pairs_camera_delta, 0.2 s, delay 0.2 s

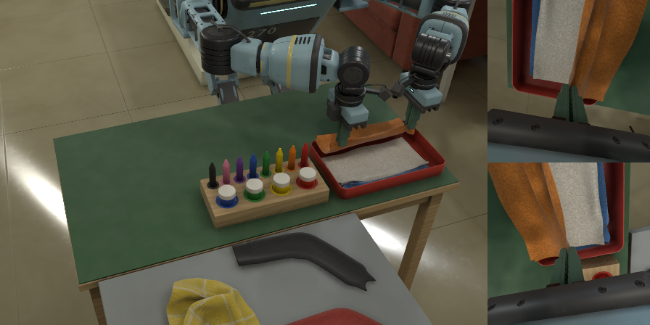R 239 -54 1383, -2 75 67, 34 63 -70, 2. L 421 -100 1436, -2 74 67, -35 -63 69, 2. Base. Camera 1731, 1 -75 -67

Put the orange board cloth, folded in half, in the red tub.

R: position x=+13 y=+39 z=-8 rotation rx=-0.2 ry=+0.0 rz=-0.1 grip=-1 | L: position x=+12 y=+39 z=-7 rotation rx=-0.2 ry=+0.1 rz=-0.1 grip=-1 | base forward=+0 left=+0 turn_left=+0.0
